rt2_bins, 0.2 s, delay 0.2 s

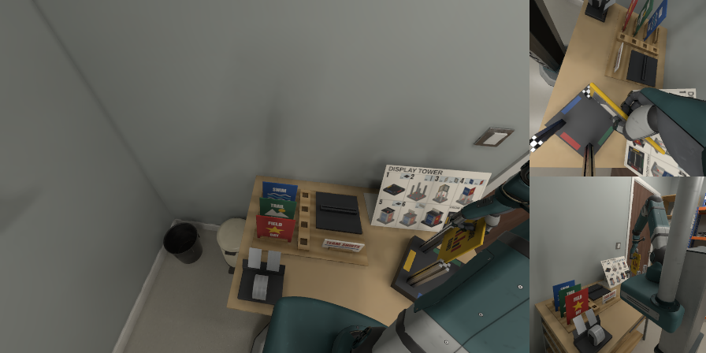R 471 -326 347, -22 -56 -80, 28 75 -60, 0, tips 20 60 114, 23 69 93, 5 72 98. Base. Head 18 50. Camera 13 196 937, 61 20 -77, 30 -95 0

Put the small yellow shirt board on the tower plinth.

0 128 128 103 128 128 128 255 128 128 128 128 128 128 128 128 128 128 128 128 128 128
